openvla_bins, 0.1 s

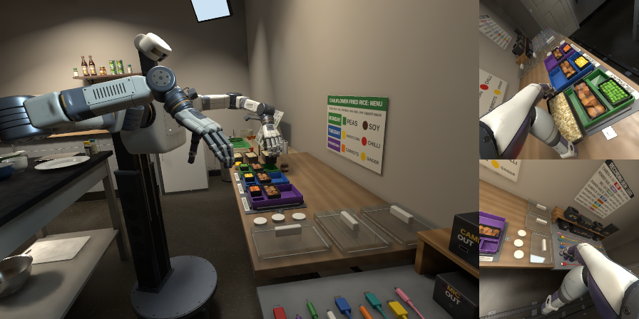R -75 2 645, 7 96 27, 92 4 -40, 96, tips 15 -12 123, 21 106 124, 4 106 125, -13 107 122, -28 104 102. L 141 -31 1208, 6 96 26, -12 -25 96, 96, tips 17 16 121, 22 -109 121, 4 -108 122, -13 -116 117, -28 -112 96. Base. Camera 400, -7 -96 -27

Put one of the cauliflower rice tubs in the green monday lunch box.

128 128 128 128 128 128 255 128 128 128 128 128 128 128 128 128 128 128 128 128 128 128 128 133 122 128 128 128 251 128 128 128 128 128 128 128 128 128 128 128 128 128 128 128 128 128 128
